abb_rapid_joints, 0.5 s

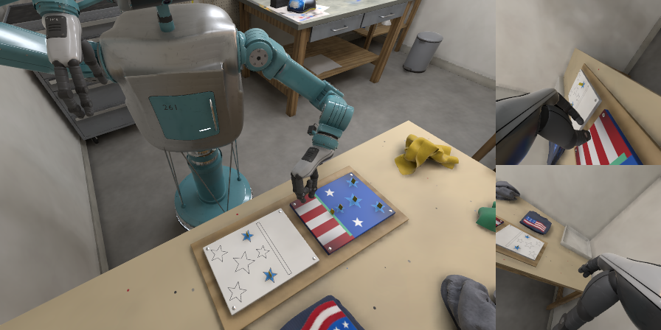R joints 144 40 -73 129 105 -104 91, 359 -130 354, 0 0 -100, 100 0 0, 96, tips 15 -12 123, 21 106 124, 4 106 125. L joints 10 54 11 125 72 -67 -44, 482 326 73, 42 10 -90, -46 88 -12, 5, tips 15 -32 125, 15 -62 126, 7 -43 74. Torso joints 209. Camera 826 137 615, -66 6 -75, 12 99 -2
T_ROB_R: MoveAbsJ [143.7,40.3,-72.5,128.6,105.4,-103.5,90.6], vmax, fine, tool0;
T_ROB_R: g_MoveTo 96.0;
T_ROB_R: Set_thumb [15.0,-12.0,123.1];
T_ROB_R: Set_index [21.2,105.7,124.2];
T_ROB_R: Set_middle [4.0,106.3,125.3];
T_ROB_L: MoveAbsJ [10.3,54.0,11.4,125.3,72.4,-67.2,-44.5], vmax, fine, tool0;
T_ROB_L: g_MoveTo 5.4;
T_ROB_L: Set_thumb [15.1,-32.0,124.7];
T_ROB_L: Set_index [15.5,-61.5,125.6];
T_ROB_L: Set_middle [6.5,-43.2,73.9];
Set_torso [209.0];

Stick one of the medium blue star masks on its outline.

T_ROB_R: MoveAbsJ [143.8,40.2,-72.5,128.4,105.4,-103.6,90.6], vmax, fine, tool0;
T_ROB_L: MoveAbsJ [-6.7,52.1,39.3,112.9,91.0,-75.8,-70.5], vmax, fine, tool0;
T_ROB_L: g_MoveTo 5.6;
T_ROB_L: Set_thumb [15.0,-32.1,124.7];
T_ROB_L: Set_index [15.4,-61.5,125.5];
T_ROB_L: Set_middle [5.7,-43.3,73.8];
Set_torso [208.2];
